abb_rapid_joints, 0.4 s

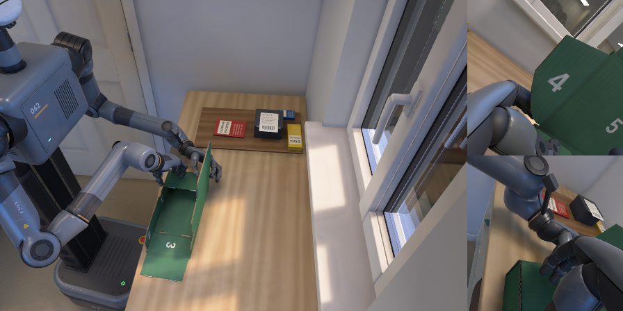R joints 27 32 -58 122 36 -70 11, 408 56 932, -4 -4 -100, 42 91 -5, 52, tips 16 12 123, 27 81 124, 6 81 124, -15 78 121. L joints -16 13 -10 108 77 -28 17, 517 111 901, 31 -93 -18, -95 -32 4, 37, tips 21 -34 123, 26 -76 124, 6 -98 125, -17 -99 121. Torso joints 740. Base. Camera 818 -641 1896, -16 65 -74, 97 24 0
T_ROB_R: MoveAbsJ [27.4,31.7,-57.6,122.3,36.4,-70.5,10.6], vmax, fine, tool0;
T_ROB_R: g_MoveTo 52.3;
T_ROB_R: Set_thumb [16.2,11.9,123.3];
T_ROB_R: Set_index [26.6,80.7,124.4];
T_ROB_R: Set_middle [5.6,80.5,124.4];
T_ROB_R: Set_ring [-15.4,78.4,120.9];
T_ROB_L: MoveAbsJ [-15.6,13.1,-9.8,108.3,77.0,-27.5,17.2], vmax, fine, tool0;
T_ROB_L: g_MoveTo 36.5;
T_ROB_L: Set_thumb [20.5,-34.3,122.8];
T_ROB_L: Set_index [26.2,-76.2,124.5];
T_ROB_L: Set_middle [5.6,-98.4,124.7];
T_ROB_L: Set_ring [-17.3,-99.0,121.0];
Set_torso [740.3];
Set_base [0.0,0.0,0.0];

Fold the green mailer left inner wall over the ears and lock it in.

T_ROB_R: MoveAbsJ [39.0,29.7,-58.7,112.0,63.4,-66.7,-22.4], vmax, fine, tool0;
T_ROB_R: g_MoveTo 52.5;
T_ROB_R: Set_thumb [16.3,12.3,123.4];
T_ROB_R: Set_index [26.8,80.9,123.8];
T_ROB_R: Set_middle [5.6,81.2,124.4];
T_ROB_R: Set_ring [-15.9,81.2,120.9];
T_ROB_L: MoveAbsJ [-15.5,13.2,-9.9,107.9,77.3,-27.5,16.7], vmax, fine, tool0;
T_ROB_L: g_MoveTo 36.4;
T_ROB_L: Set_thumb [16.9,-33.8,122.8];
T_ROB_L: Set_index [25.9,-74.9,124.6];
T_ROB_L: Set_middle [5.6,-97.8,124.5];
T_ROB_L: Set_ring [-17.5,-99.1,121.0];
